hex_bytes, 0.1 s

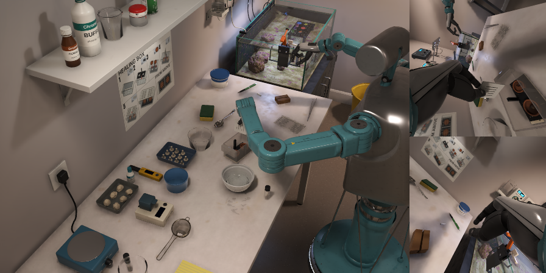R 437 1091 1918, -43 89 14, -84 -46 28, 4, tips 15 33 124, 16 61 125, 7 43 74. L 138 1128 1481, -34 90 28, -51 8 -86, 0, tips 15 -39 124, 16 -52 126, 7 -44 63. Base. Camera 1288, -1 63 77, 100 2 0

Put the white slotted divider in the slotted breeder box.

800800800800800800F3D80080080080080080080080080083984780486280C8A0FFE800800800800800800800800800800800800
